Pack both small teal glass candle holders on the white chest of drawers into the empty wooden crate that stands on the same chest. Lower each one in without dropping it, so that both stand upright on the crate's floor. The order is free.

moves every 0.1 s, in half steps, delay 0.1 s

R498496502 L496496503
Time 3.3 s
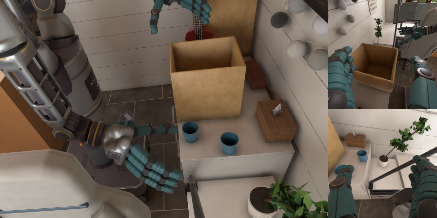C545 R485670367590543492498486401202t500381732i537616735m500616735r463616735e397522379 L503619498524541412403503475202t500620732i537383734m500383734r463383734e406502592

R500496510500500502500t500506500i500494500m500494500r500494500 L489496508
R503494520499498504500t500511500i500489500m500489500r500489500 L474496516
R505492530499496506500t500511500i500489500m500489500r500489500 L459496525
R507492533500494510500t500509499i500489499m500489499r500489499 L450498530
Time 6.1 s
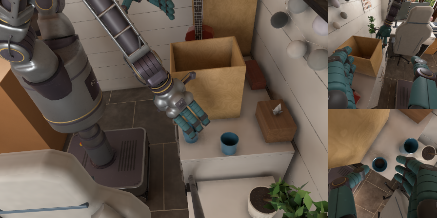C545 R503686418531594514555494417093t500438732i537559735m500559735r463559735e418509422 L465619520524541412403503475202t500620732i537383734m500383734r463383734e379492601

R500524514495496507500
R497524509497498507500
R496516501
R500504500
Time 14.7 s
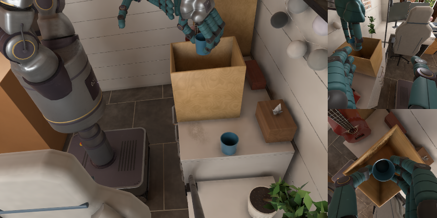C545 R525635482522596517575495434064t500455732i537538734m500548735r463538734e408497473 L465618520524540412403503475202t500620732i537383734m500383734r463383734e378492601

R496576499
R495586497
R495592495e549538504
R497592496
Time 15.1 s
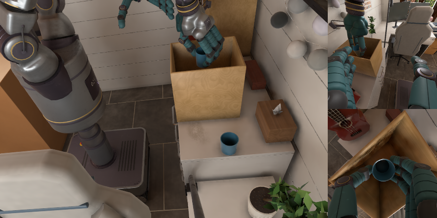C545 R525653482521596517575495434064t500455732i537538734m500548735r463538734e416502473 L465618520524540412403503475202t500620732i537383734m500383734r463383734e378492601

R495588497
R495582497
R495576497
R496572499
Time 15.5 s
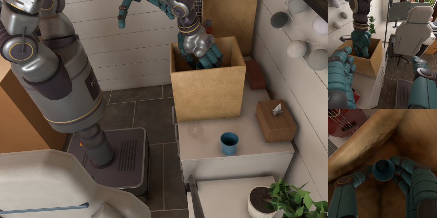C545 R525672482521596517575495434064t500455732i537538734m500548735r463538734e426510473 L465618520524540412403503475202t500620732i537383734m500383734r463383734e378492601

R496566499
R495562497
R495556497
R496550499
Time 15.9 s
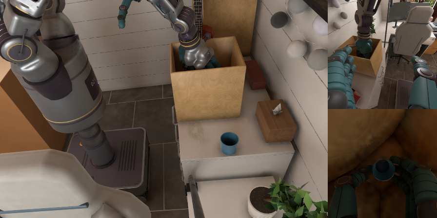C545 R525687482521596517575495434064t500455732i537538734m500548735r463538734e433518471 L465618520524540412403503475202t500620732i537383734m500383734r463383734e378492601

R497544496
R497540496
R498536498
R498530498
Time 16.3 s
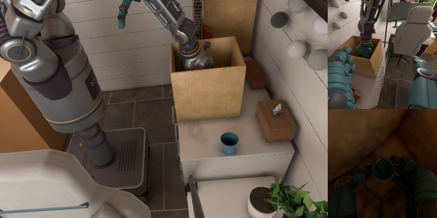C545 R525698482522596517575495434064t500455732i537538734m500548735r463538734e439524469 L465618520524540412403503475202t500620732i537383734m500383734r463383734e378492601

R498526498
R498520498
R495516497
R498510498
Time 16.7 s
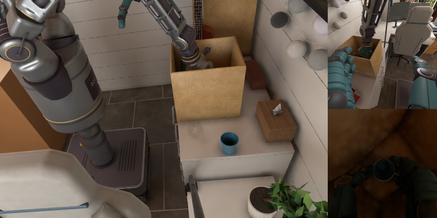C545 R525704482522596517575495434064t500455732i537538734m500548735r463538734e442528467 L465618520524540412403503475202t500620732i537383734m500383734r463383734e378492601

R498506498t500505499m500490498
Rt500502500m500497500
Rt500499500m500501500
R498502498t500499500i500502500m500502500r500502500
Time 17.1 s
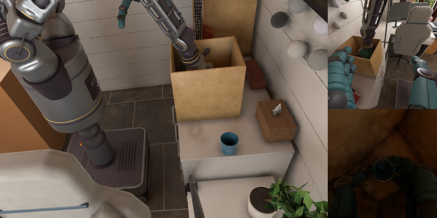C545 R525705482522596517575494434065t500454732i537538734m500548735r463538734e443529466 L465618520524540412403503475202t500620732i537383734m500383734r463383734e378492601

Rt500498500i500503500m500502500r500503500
Rt500497500i500504500m500502500r500504500
Rt500494500i500508500m500505500r500508500
Rt500491500i500512501m500507500r500512501
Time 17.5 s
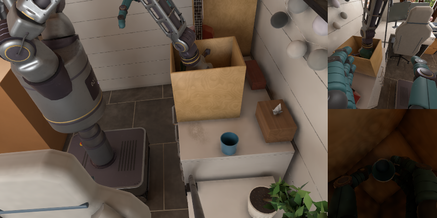C545 R525706482522596517575494434070t500452732i537541734m500550735r463541734e443530466 L465618520524540412403503475202t500620732i537383734m500383734r463383734e378492601

Rt500493500i500510501m500504500r500510501
Rm500500499r500507501
Ri500503500r500503500
hold
hold
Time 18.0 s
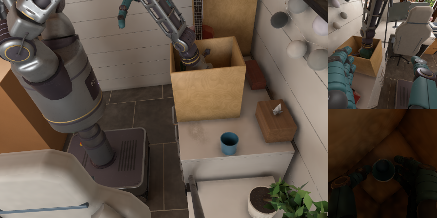C545 R525706482522596517575494434081t500444732i537553734m500554734r463553735e443529466 L465618520524540412403503475202t500620732i537383734m500383734r463383734e378492601

hold
R498486498
R498472498
R498458498e485482521
R498450498e482478525
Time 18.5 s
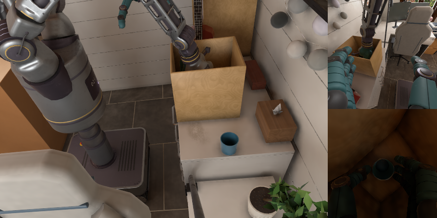C545 R525702482522596517575494434081t500444732i537553734m500554734r463553735e442528466 L465618520524540412403503476202t500620732i537383734m500383734r463383734e378492601

R500438500e475472522
R500430500
R500418498
R498408500
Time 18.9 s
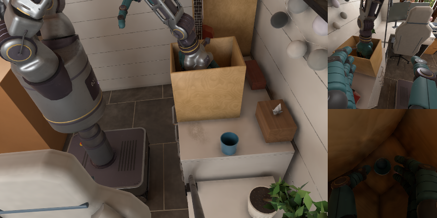C545 R525689482523596517575494434081t500444732i537553734m500554734r463553735e436520469 L465618520524540412403503476202t500620732i537383734m500383734r463383734e378492601

R498398500
R500392500t500497500i500503500m500502500r500503500
R502388498498498502500t500492500i500508500m500508500r500508500
R501386494498494502500t500492500
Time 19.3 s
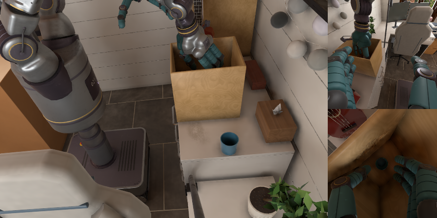C545 R525668482523596517575494434083t500443732i537555734m500555734r463555734e425509471 L465618520523540412403503476202t500620732i537383734m500383734r463383734e378492601

R505388481496488501500
R509394466494482499500e468474491
R512402449492476499500e479482485
R514410437490472500500r500501500
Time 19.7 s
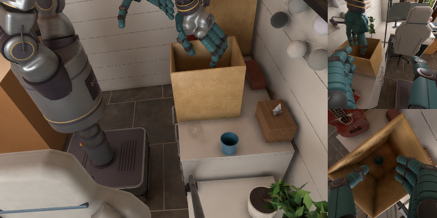C545 R526645478523596517581491442096t500436732i537561734m500561734r463561734e415500470 L465618520523540412403503476202t500620732i537383734m500383734r463383734e378492601

R518420422486472500500
R520434410484470501500
R521452401484468501500
R520472396484468501500
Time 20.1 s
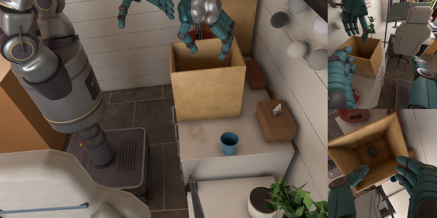C545 R530630461520597512591486462097t500436732i537561734m500561734r463561734e412498464 L465618520524540412403503475202t500620732i537383734m500383734r463383734e378492601

R517498392484468499500
R517518394482468499500
R514538400482466501500e543534479
R513550405482468501500e546538484
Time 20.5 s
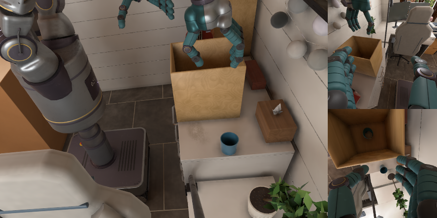C545 R534631439517598505598483488097t500436732i537561734m500561734r463561734e417501455 L465618520524540412403503475202t500620732i537383734m500383734r463383734e378492601

R512562413482470499500
R513570419480470499500
R514576425480472499500
R513582431482474499500
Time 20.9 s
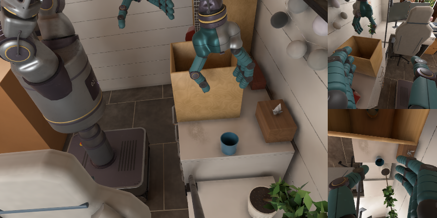C545 R537645420515599496598486514097t500436732i537561734m500561734r463561734e426509450 L465618520524540412403503475202t500620732i537383734m500383734r463383734e378492601

R514586439482476499500
R513590445482480499500
R511590458484486499500
R509588466488490498500
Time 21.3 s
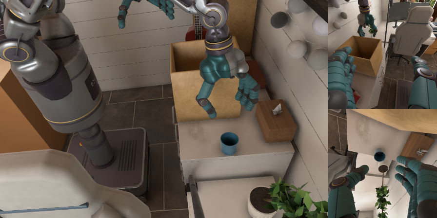C545 R541664407514598487594490531097t500436732i537561734m500561734r463561734e436519448 L465618520524541412403503475202t500620732i537383734m500383734r463383734e378492601

R506582477489496498500
R504574485491500497500e538552520
R501564494493500497500e532546523
R499554496493500497500
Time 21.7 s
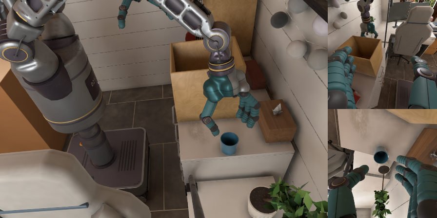C545 R542681402514597482594493534097t500436732i537561734m500561734r463561734e444530449 L465618520524541412403503475202t500620732i537383734m500383734r463383734e378492601

R500546498
R498536500
R498518500
hold
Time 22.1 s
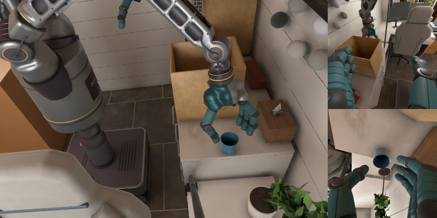C545 R543691402514597479594493534097t500436732i537561734m500561734r463561734e448537451 L465618520524541412403503475202t500620732i537383734m500383734r463383734e378492601

hold
R498496500
hold
hold
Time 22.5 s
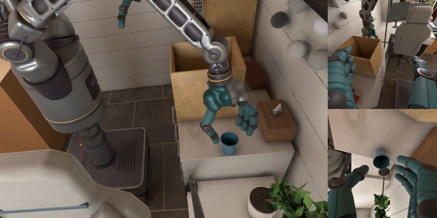C545 R543691402515597479594493535097t500436732i537561734m500561734r463561734e448537451 L465618520524540412403503475202t500620732i537383734m500383734r463383734e378492601

R500498500
hold
hold
R498496500
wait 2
R498506498m500499500
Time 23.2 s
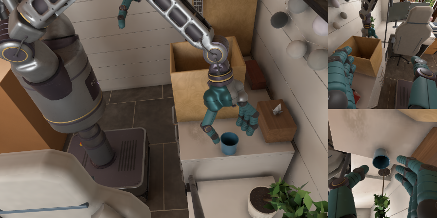C545 R543691402515597479594493535097t500436732i537561734m500561734r463561734e449537451 L465618520524540412403503475202t500620732i537383734m500383734r463383734e378492601

R497516496498498500500
R497524496
R498526498t500503500i500497500m500497500r500497500
R496530501t500505500i500495500m500495500r500495500
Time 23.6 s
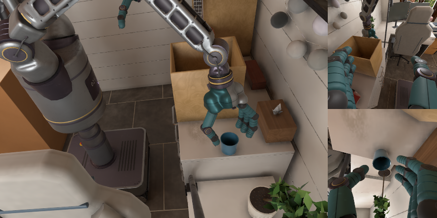C545 R543695402515597479593494535096t500436732i537561734m500561734r463561734e450540451 L465618520524540412403503475202t500620732i537383734m500383734r463383734e378492601

R496532501t500505500m500495500r500495500
R496528501t500505500i500495500m500495500r500495500
R498524500t500505500i500495500m500495500r500495500
R498520500t500501500i500499500m500499500r500499500
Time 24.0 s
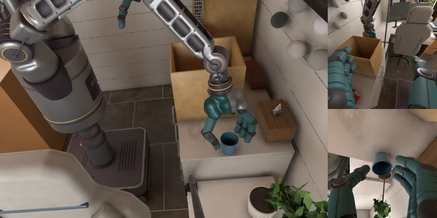C545 R543702402515597478593494535087t500441732i537556734m500556734r463556734e452544451 L465618520524541412403503475202t500620732i537383734m500383734r463383734e378492601

R498518500t500506499i500497500m500497500r500497500
R498512500t500503500i500498500m500498500
R496510501t500504499
Rt500501500
